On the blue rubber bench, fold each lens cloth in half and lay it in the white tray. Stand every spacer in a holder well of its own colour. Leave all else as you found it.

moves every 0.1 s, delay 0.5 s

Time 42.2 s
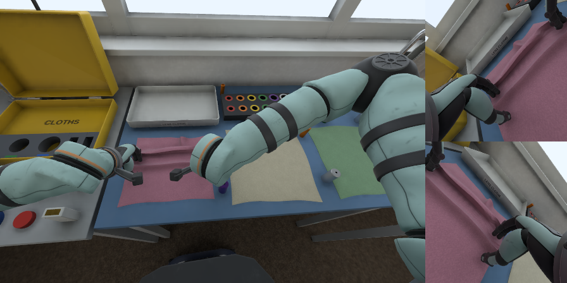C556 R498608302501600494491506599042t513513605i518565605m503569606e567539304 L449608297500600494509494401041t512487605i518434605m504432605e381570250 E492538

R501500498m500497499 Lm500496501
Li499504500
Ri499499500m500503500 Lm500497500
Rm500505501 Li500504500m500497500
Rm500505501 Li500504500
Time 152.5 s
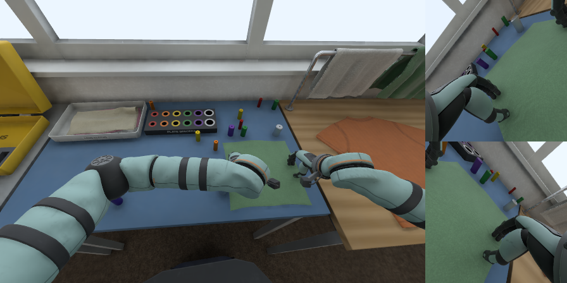C553 R572621313500600501493499600032t513518604i518562605m504561605e630575240 L521621310500600501507501400032t513482605i518437605m503437606e448580283 E492538

R499497508t500503499m500503500 L498497508t500496500
R499499507m500503500 L499499508
R499501505t500502500 L499501505m500499500
R499502502 L499502501
R499502500 L499502499
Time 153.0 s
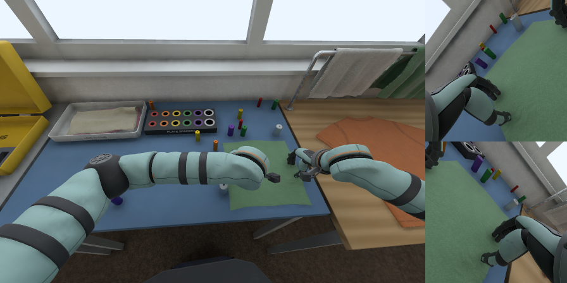C553 R571620315501600495493505600036t513512605i518562605m503560605e629574245 L521620311501600495507495400036t513488604i518437605m503440605e447579284 E492538

R500501499 L499501499
R500501497 L499501498m500499500
R500501496i500501501m500501501 L500501496
R500501494 L500501493
R500501491i500499501 L500501491i499501500
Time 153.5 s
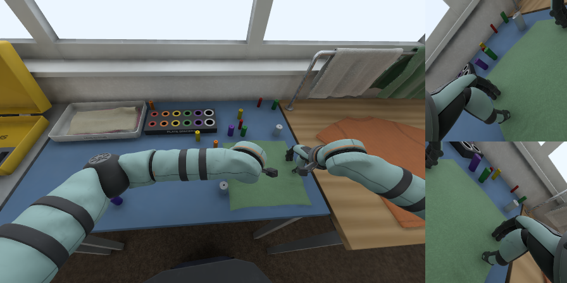C553 R571621318501600495493505600034t513515605i517562605m503562605e628575247 L521621314501600495507495400034t513485604i518437605m503438605e447579284 E492538

R500501489m500498500 L500501490
R500502488i500497500m500495500 L500502488i499506499
R500502490m500492500 L500502489i500508499
R500502492i500498499m501490499 L500501492i500509499m500502500
Ri500499499m501488499 Lt500493499i500502499
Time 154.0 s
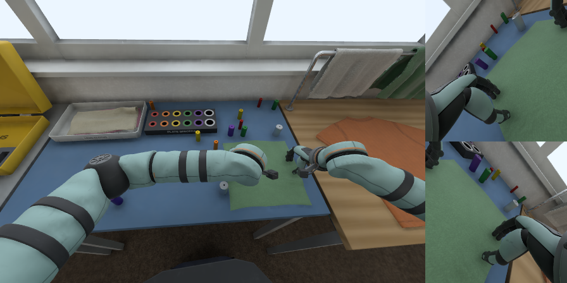C553 R571621316501600496493504600038t513516605i518565606m503567606e629575245 L521621313501600496507496400037t513485604i518433606m503436605e448580283 E492538

Rm501487498 Lt501485497i500504499m500509498
Ri500501500m500488498 Lt502479495i500507499m500511498
Rm500488498 Lt500501501i500500501m500502500
Lt500499500i500503500m500502500
Lt499501501i500504500m500502500
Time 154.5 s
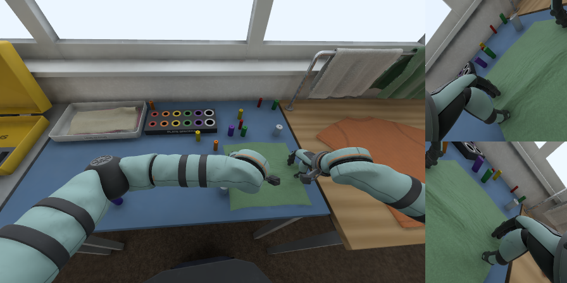C553 R572621313501600496493504600037t513516605i517561605m504568606e630574243 L521621310501600496507496400035t513483604i518440605m503432605e448580283 E492538

Rm500497499 Lt500498500i500503500m500502500
Rm500498500 Lt500501500i500501500
Rm500499500 Lt500502501
Rm499500500 Lt500503501
R500498498i501501501m499501500 Lt500503501i500499501m500501501
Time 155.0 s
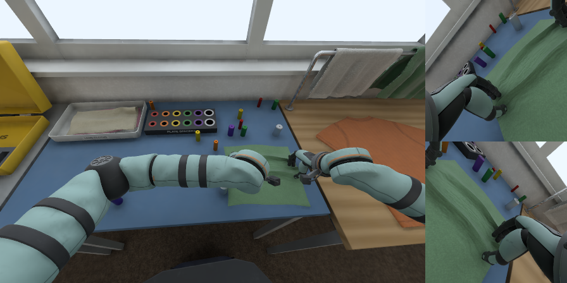C553 R572621313501600496493504600033t513515605i517562605m504558605e630574243 L521621309501600495507495400019t513473603i518444604m503438604e448581283 E492538

R500495499m499501500 Li500498501
R500491498m500502500
R499489497i500499500m500503501 Lt500505501i500496501m500503501
R498491495i500499499m500503500 Lt500509500i500491500m500500501
R498494493 Li500490500
R498499492 Li500491500m500499500
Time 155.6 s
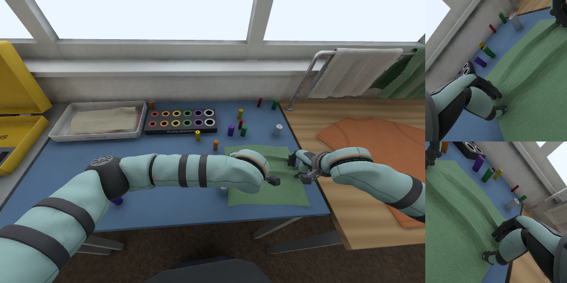C553 R572620313501600495493505600033t513516605i518563606m503559605e630573243 L521621309501600495507495400021t513475604i517445605m503438605e447581283 E492538

R498503493 Li500494500
R499506495
R499507497 L499501498
R499506498 Li501498500
R500504499m501501501 L499501498i501499500
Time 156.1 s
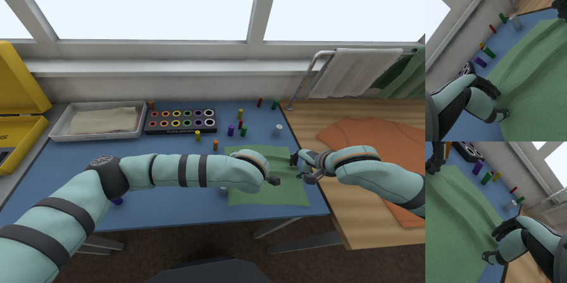C553 R571617310501600495493505600034t513516605i518562605m503562605e631570243 L521621309501600496507495400033t513483604i518436605m503438605e447580283 E492538

R500502498 L499501497m501500501
R500501496 L500501496i500500501
R500501493m500501501 L500501496i500501501
R500501490 L500501495
R500502488 L500502495i500503500m500502500
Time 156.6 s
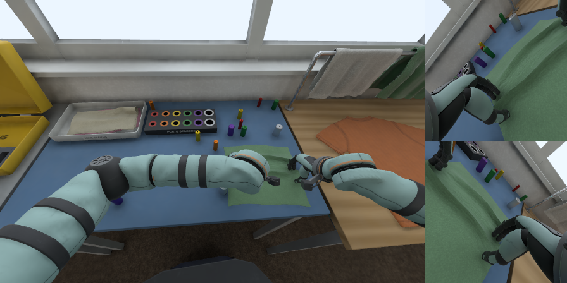C553 R571621309501600495493505600034t513516605i518562605m503562604e631573241 L521621309501600496507495400035t513484604i518435605m503437605e447581283 E492538

R500502488m500495500 L500502494i500504500m500504500
R500502490m500493500 Li499505499
R500502493m500492500 Lm499507499
R500502495m500490500
Rm500489499 Lm499509499
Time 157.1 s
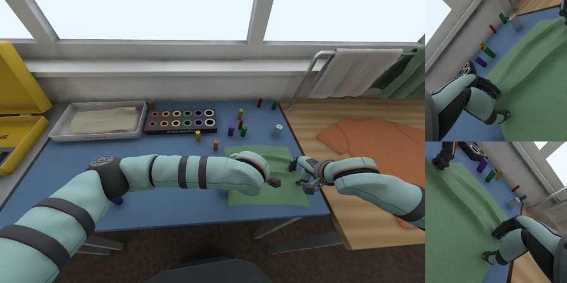C553 R571621306501600496493504600037t513516605i518563605m503568605e632572238 L521621308501600496507496400038t513484604i518433606m504434606e448581283 E492538

Rm500487499 Li500499500m500509499
R500503496m500487499 Lm500510499
Rm500489499
Rm501490499 Lm500508499
L500501497m500507499
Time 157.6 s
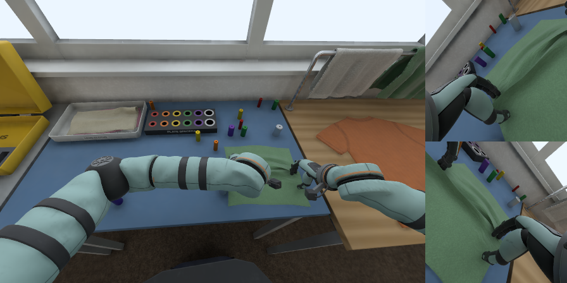C553 R571620304501600496493504600037t513516605i518562605m503568606e632571236 L521621308501600496507496400035t513484604i517438605m503433605e448581283 E492538

hold
Ri499501501m500496499
Rm500498500
Rm500501500 Li501499501
Ri500501500m500505501 Lm501503500
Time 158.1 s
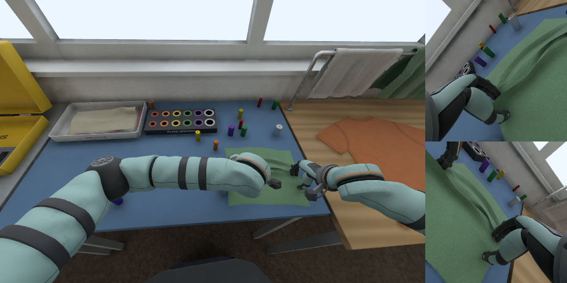C553 R571621304501600496493504600032t513516605i518562605m504559605e632571236 L521621307501600496507496400033t513484604i517438605m503438605e448581283 E492538

Rm500506501 Li501499501m501499501
Rm499505501 Lm500495501
Rm499504500 Lm500495500
Rm499504500
R500501500503500500500 Lm500497500
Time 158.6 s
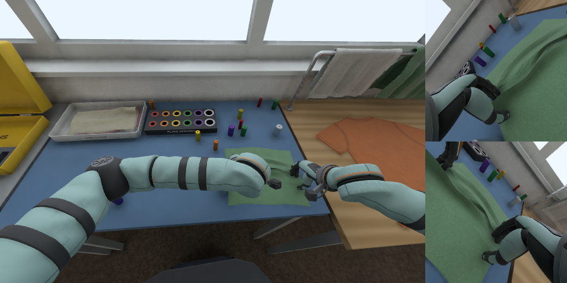C553 R571621304501600496493504600032t513516605i517563606m504557605e632571237 L521621307501600496507496400031t513484604i517437605m503443604e448581283 E492538

R500501500508500501500m500503501
R500500500507500501500m500503501 Li501499500
R500500500503500500500t500501500
Ri500499500m500499500
Rt500502500
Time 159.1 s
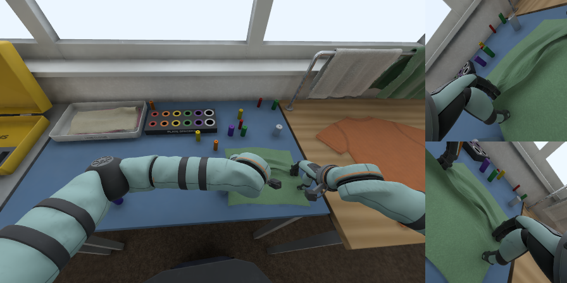C553 R571621304501600498493502600034t513516605i518562605m503562605e632572236 L521621307501600496508496400033t513484604i518438606m504438605e448581283 E492538

Rt500501500i500501500m501500500
R500501501t500495500i500507500m500507500
R499501503t500488500i500513500m500513500
R499501504500500500500t499480499i500517500m500518500
R499501504t500476498i500516500m500519499
R500501503499500500500t500476496i500511499m500512499 Li501499500m499499501
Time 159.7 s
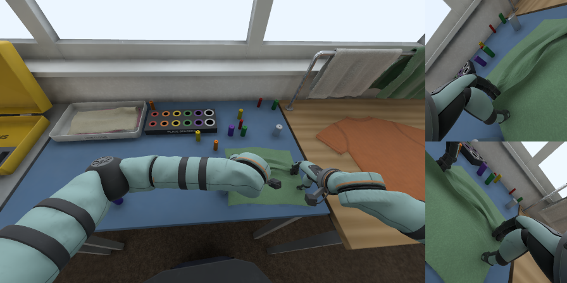C553 R571621304500600504493496600037t513514605i518562605m503563606e632574233 L521621308501600496508496400034t513484604i518437605m504438605e448581283 E492538

R500501502t500479495i500505499m500505499
R500500502t500488496i500501500
R499500503499500500500t500502501
R499500503t500509503i500499500m500504500
R499500503t500511503
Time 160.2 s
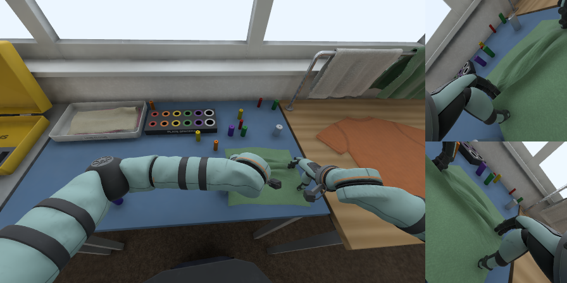C553 R571621306500600502493498600076t513494605i518583606m503582605e631574235 L521621307501600496508496400033t513484604i518438605m504438605e448581283 E492538

R499500503499500500500m500506501 Lm500499501
R499500503
R500500503 Lm501499501
R500500504m500508500
Rm500509500 Li499500500
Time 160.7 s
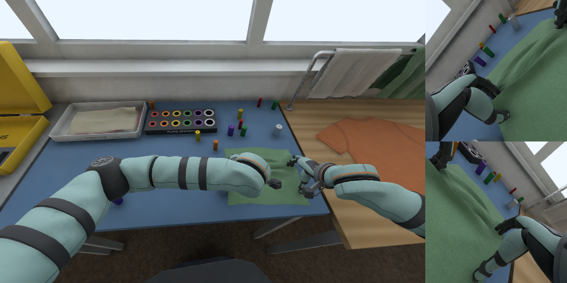C553 R571621308500600502493498600078t513491604i518583605m504581605e631575237 L521621308501600496507496400034t513484604i518437605m503437605e448581283 E492538

Rm500510499
Li499500500
hold
Rm500507500
hold
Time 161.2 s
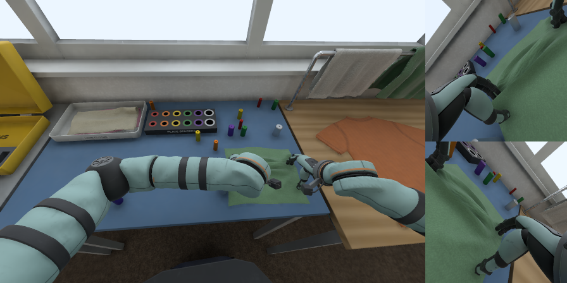C553 R571621309500600502493498600075t513495604i518583605m504581605e631575238 L521621308501600496507496400034t513484604i519437605m504437605e448581283 E492538

Rm500505500
hold
Rm500503500 Li500501500
hold
R499500500498500500500m500502500
R498498500495500500500
R498498499494500500500m500502500
R499499497m500501500 Lm500498500
R500500495 Li499500500
R500500493m501498500
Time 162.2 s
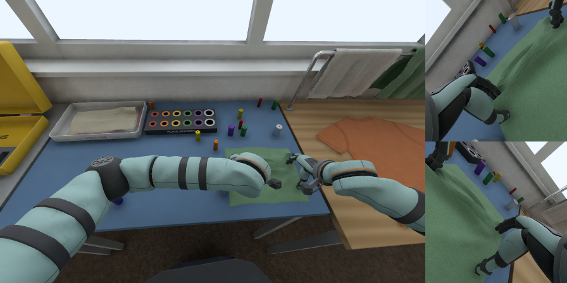C553 R571621309500600501493499600077t513495604i518583605m504586605e631575239 L521621308501600496507496400034t513484604i518437605m504438605e448581283 E492538

R500500492m501496500 Lm500498501
R499500492m501494500
R499500493
R500500493m500495501
R500499493m500494501
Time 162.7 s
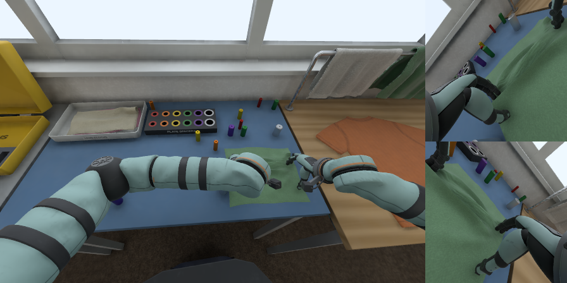C553 R571620308500600496493504600079t513495604i518583605m503589605e631572239 L521621307501600496507496400034t513484604i518437605m503438605e448581283 E492538

R500500494 Li500500501
R500500496m500493501
hold
Rm500492501 Li501501500
hold
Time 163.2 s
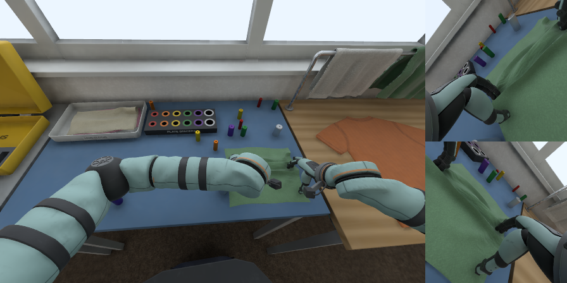C553 R571621304500600496493504600078t513495604i518583605m504587604e632572237 L521621307501600496507495400034t513484604i517437605m503437605e448581283 E492538

hold
R499498499501500500500m499492501 L499500498501500500500
R499497499502500500500 L499499497502501501500
R499496499 L499498498502501501500
Rm500501500 L499498498501500500500i500500499
Rm501505499
L499499499m500501500
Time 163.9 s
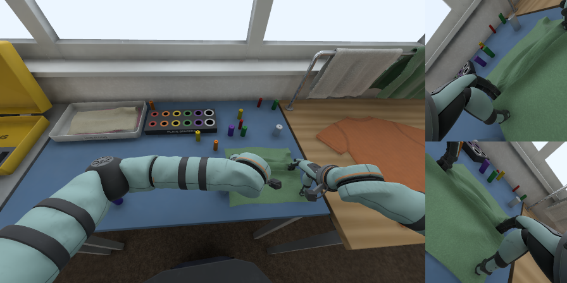C553 R571621304500600497493503600076t513495604i518583605m504584605e632572236 L521621307501600496507496400034t513484604i518438606m504438605e448581283 E492538

R499499500t500504500i500496500m500497499
R499499503t500510500i500491500m500489500
R499499505t500513500i500487500m500487500 Lm500501499
R499498505t500513500i500487500m500488500
R499498504t500513500i500487500m500488500
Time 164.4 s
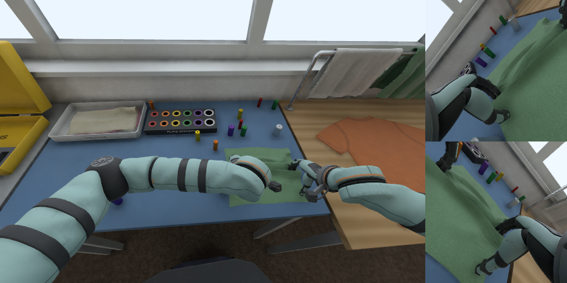C553 R571620303500600498493502600075t513495604i518583605m503581605e632572235 L521621307500600498507498400034t513484604i518438605m504436606e447581283 E492538

R499499503501500500500t500512500i500488500m500488500
R499499503t500505500i500495500m500499500 L499499498501500500500
R499499504t501509499i500494499m500498499
R499499503t500499500i500498500m500498500
R500499503t500503500i500497500
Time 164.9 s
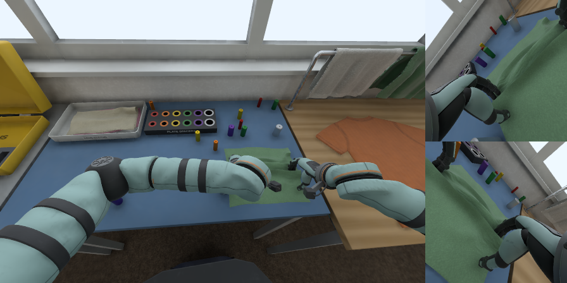C553 R570620306500600498493502600048t513508604i518569605m503568605e631572238 L521621307500600498507498400034t513484604i518438605m504438605e447581283 E492538

R499499503t499502501m500496501
R499498502501500500500t501514497i500492498m500497499
R499498502t500501500i500499500m500499500
R499499502t501508498i500495499m500497499 L500499498501500500500
R499499502t499495501i500503501m500500501
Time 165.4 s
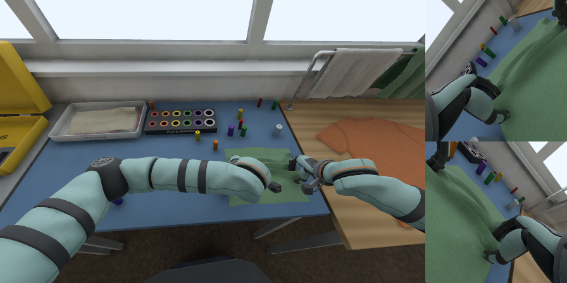C553 R570620308500600499493501600029t513518604i518559605m503560605e631573239 L521621307500600499507499400034t513484604i518438605m504438605e447581283 E492538

R499499502
R499499502m500502501
R500499501501500500500m500501500 Lm500500501
hold
L499498498
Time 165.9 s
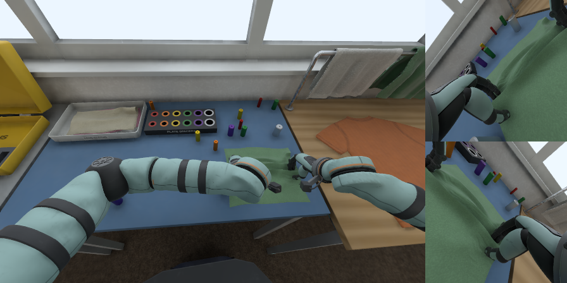C553 R570621310500600500493500600018t513525603i518555604m504557605e630574240 L521621307500600500507500400034t513484604i518438605m504438605e448581283 E492538

hold
R499499499
hold
hold
hold
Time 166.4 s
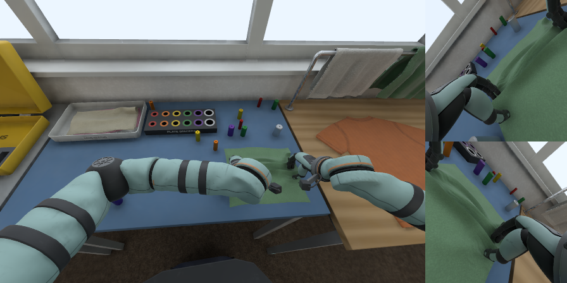C553 R570621311500600500493500600024t513521604i518557605m504558605e630575240 L521621307500600500507500400034t513484604i518438605m503438606e448581283 E492538

L499499499m500500499
L498500500
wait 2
R499498498t500503500i500498500m500497500 L499498498t499498501i500501501m500502501
R499498497t500505500i500496500m500495500 Lt499496501i500504501m500504501
hold
Rt500504500i500496500m500495500 Lt500494500i500506500m500506500
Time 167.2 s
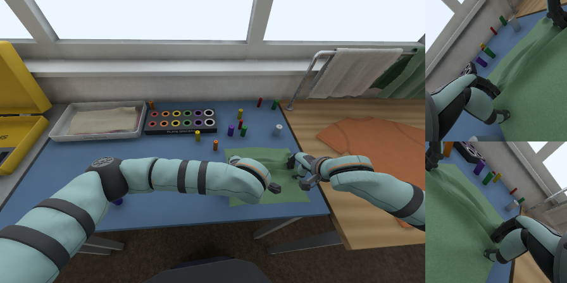C553 R570621311500600500493500600024t513521604i518557605m504558605e630575240 L521621307500600500507500400034t513484604i518438605m504438605e447581283 E492538

Rt500504500i500496500m500495500 Lt500494500i500507500m500506500
Rt500504500i500496500m500495500 Lt500494499i500507499m500506499
Rt500504500i500496500m500495500 Lt500495499i500507499m500506499
Rt500504500i500496500m500495500 Lt500495500i500507500m500507500
Rt500504500i500496500m500495500 Lm500505500
Rt500504500i500495500m500494500 Lt500496500i500505500m500506500
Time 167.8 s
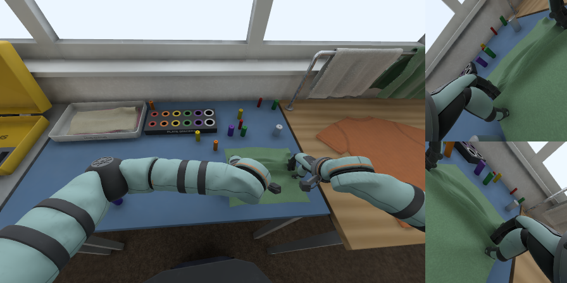C553 R570621311500600500493500600013t513527604i518552605m504551605e630575240 L521621306500600500507500400024t513479605i518443606m504442606e447581283 E492538

Rt500505500i500495500m500494500 Lt500495500i499507500m500507499
Rt500505500i500495500m500494499 Lt500494499i499507499m500506499
R500499499t500507500i500494499m500494499 Lt500494500i500508499m500506500
Rt500503499i500494498 Lt500493499i500509497m500505500
Rt500507498 Lt500498499i500503499m500505500
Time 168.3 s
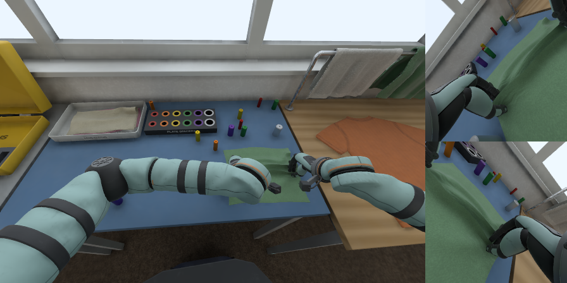C553 R570621311500600500493500600002t513531605i518547605m503545606e630575240 L521621306500600500507500400011t513473605i518451606m504448606e447581283 E492538

Rt501513496i499493498m501494497 Lm500506499
Rt501515496i499493498m501494497 Lm500507499
Lt500492498i499504499m500503498
Rt501514495 Lt500487497i499506498m500503498
Rt501515495i499492497m500493497 Lm500503497
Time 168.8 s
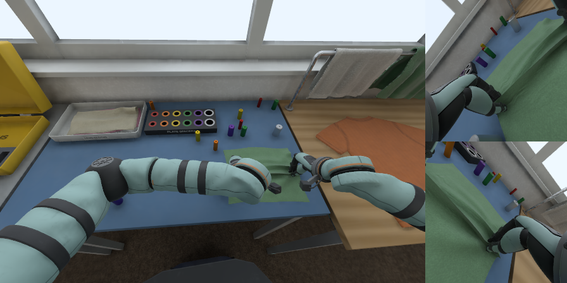C553 R570621311500600500493500600000t512531606i518542605m503542607e630575240 L521621307500600500507500400003t513471606i519457606m504455606e447581283 E492538

Li499507498
Ri499493497 Lt501488496
hold
hold
R500498499 L499499499
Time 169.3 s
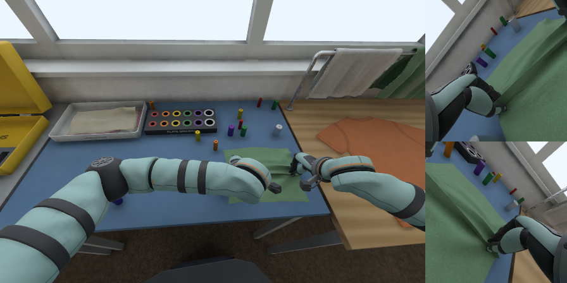C553 R570621311500600500493500600000t512531606i518542605m503541607e630574240 L521621307500600500507500400001t513471605i518457606m503458605e447581283 E492538

R500496499 L499496499
R500493500e500500501 L499493500
R499490500500499500500 L499491500501501500500
R499488500 L500489500
R500487500500499500500 L500487501
R501485500500498500500 L499485501500501500500
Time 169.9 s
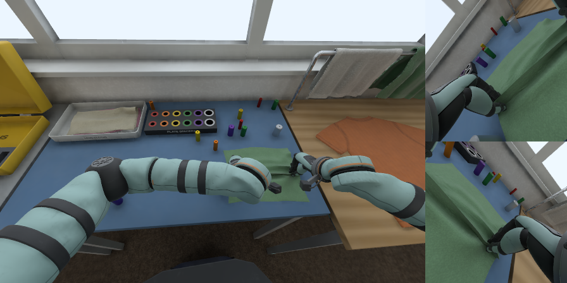C553 R570620311500600500493500600000t512531606i518541605m503540607e630574240 L521620306500600500507500400000t513470605i517457606m503458605e447581283 E492538

R501483501 L499483501
R500482502500498499500 L500482502500501500500
R500481502 L499481503500502500500
R500480503500498500500 L499480503
R500480503500498500500 L499480503500501500500
